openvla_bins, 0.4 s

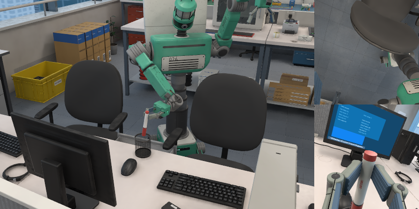R -44 52 1523, -61 28 -74, -78 -39 49, 16. L 547 -433 1699, -1 90 43, -98 9 -20, 116. Base. Camera 1171, 1 -90 -43

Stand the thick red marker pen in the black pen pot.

131 170 148 128 128 128 0 128 128 128 128 128 128 255 128 128 128
